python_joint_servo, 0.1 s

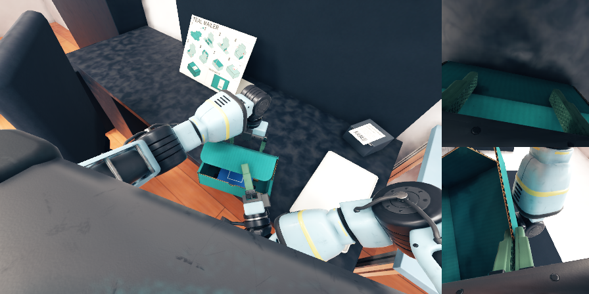R joints 85 1 -140 96 -53 -102 29, 419 60 918, 80 49 35, -39 -1 92, 2. L joints 73 3 -49 50 42 -94 34, 577 92 816, -6 -1 -100, 0 -100 1, 103. Torso joints 472. Base. Head 21 53. Camera 136 26 1384, 56 22 -80, 36 -93 0
right.servo_j([1.491, 0.025, -2.437, 1.669, -0.933, -1.780, 0.513])
right.gripper.move(0.002)
left.servo_j([1.268, 0.049, -0.855, 0.874, 0.730, -1.648, 0.585])
left.gripper.move(0.103)
torso.move(0.472)
base.move(0.000, 0.000, 0.000)
head.move(0.366, 0.924)

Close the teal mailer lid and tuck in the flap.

right.servo_j([1.471, 0.094, -2.353, 1.739, -0.884, -1.663, 0.500])
right.gripper.move(0.038)
left.servo_j([1.271, 0.047, -0.856, 0.870, 0.734, -1.654, 0.576])
